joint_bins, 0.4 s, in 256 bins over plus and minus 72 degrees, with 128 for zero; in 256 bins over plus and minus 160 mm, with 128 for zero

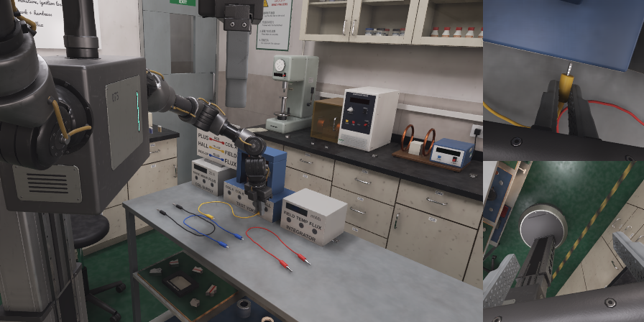R joints -11 147 45 110 -83 58 144, 379 -327 657, 0 0 -100, 0 -100 0, 110. L joints 46 60 -71 79 -59 -26 146, 474 538 56, 14 14 -98, 72 -69 0, 12. Torso joints 911. Base. Camera 387 -745 709, 0 95 -32, 100 1 4

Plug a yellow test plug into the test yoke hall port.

128 128 128 128 128 128 128 255 129 127 128 122 128 130 124 0 128 128 128 128
